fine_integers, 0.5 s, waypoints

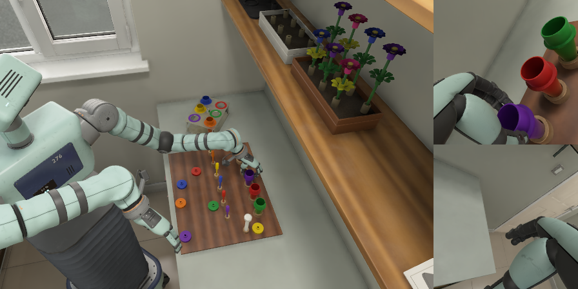R 481 38 363, 0 0 -100, 100 0 0, 81, tips 13 -10 103, 18 89 104, 3 90 105. L 492 531 94, 0 0 -100, -93 -37 0, 34, tips 13 -14 105, 18 -60 105, 4 -61 105. Base. Camera 782 -175 1096, -37 57 -74, 83 55 1
48115,3823,36332,-22223,-22205,10,8060,1259,-1033,10330,1784,8897,10428,338,8962,10529,49198,53053,9380,25970,-17623,-10,3392,1264,-1398,10455,1752,-6021,10487,350,-6079,10492,0,0,0

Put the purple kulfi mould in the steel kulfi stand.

48113,3827,36331,-22221,-22206,13,8060,1258,-1031,10331,1785,8895,10429,337,8960,10529,45193,54717,15839,26704,-16580,43,1712,1303,-2427,10338,1778,-5205,10455,347,-5670,10488,4,-7,-2
